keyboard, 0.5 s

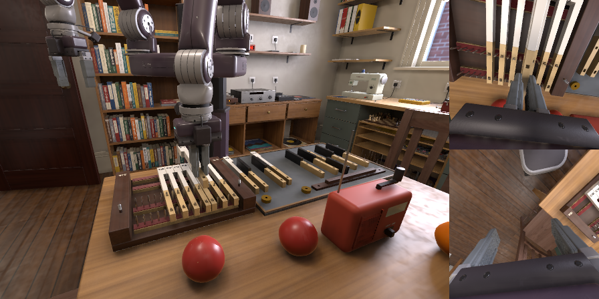R -448 45 661, 0 100 0, 96 0 -27, 94. L -56 224 440, 2 100 1, 92 -2 38, 11. Base. Camera 341, 0 36 93, 100 -1 0

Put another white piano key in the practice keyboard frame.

L> a74 f15 s38 j1 x11
